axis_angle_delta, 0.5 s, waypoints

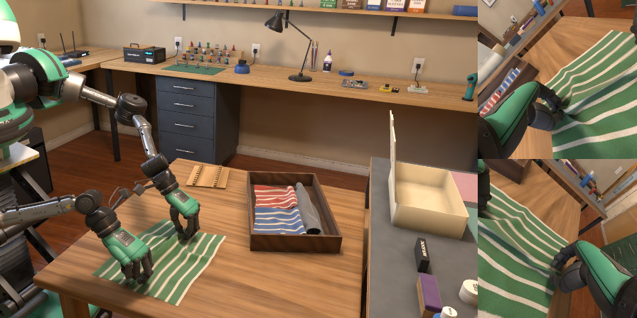R 643 -75 766, 0 0 -100, 100 4 0, 15, tips 15 32 124, 23 62 126, 6 62 125, -10 41 63, -21 39 57. L 645 138 754, 0 -1 -100, -100 -1 0, 0, tips 15 -40 123, 23 -56 124, 7 -55 124, -10 -43 56, -22 -42 51. Base. Camera 1146 -629 1425, -36 83 -42, 91 42 4

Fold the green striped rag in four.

right position: 0.0 0.0 0.5; rotation: -0.49 0.84 0.26 0.1; gripper: 2.5; thumb: 0.0 -0.6 0.1; index: 0.1 0.6 0.0; middle: 0.0 0.7 0.0; ring: 0.0 0.0 0.2; little: 0.0 0.0 0.3
left position: 0.0 0.0 -0.1; gripper: 0.0; thumb: 0.1 -0.7 -0.2; index: -0.1 0.4 -0.2; middle: 0.0 0.5 -0.2; ring: 0.0 0.0 0.0; little: 0.0 0.0 0.0
base: 0.0 0.0 0.0
